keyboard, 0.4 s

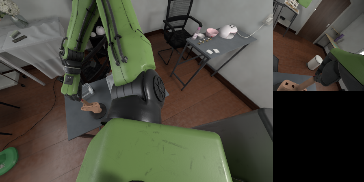R -302 439 203, -16 97 -17, -8 -18 -98, 0, tips 14 42 124, 16 54 126, 7 45 63, -10 43 56. Base. Head -82 60. Camera 1429, 0 87 49, 100 0 0

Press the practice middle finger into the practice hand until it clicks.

> d1 f5 w1 thumb 0 6 -4 index 2 -5 -4
